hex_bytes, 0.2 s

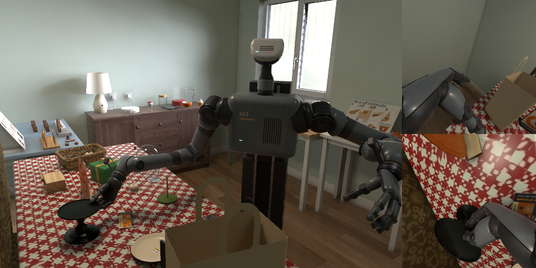R -440 604 1119, -46 7 -89, -14 98 15, 0, tips 17 41 123, 24 55 125, 6 52 124, -13 49 121. L 428 406 729, -78 63 -6, -9 -1 100, 96, tips 17 13 122, 29 -106 123, 6 -107 125, -18 -107 121. Base. Camera 715, 0 27 96, 100 -1 0

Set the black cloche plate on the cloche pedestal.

7FE820814800800800FFF800800800800800800800800800800800800800800800800800800000800800800800800800800800800800800800800800800
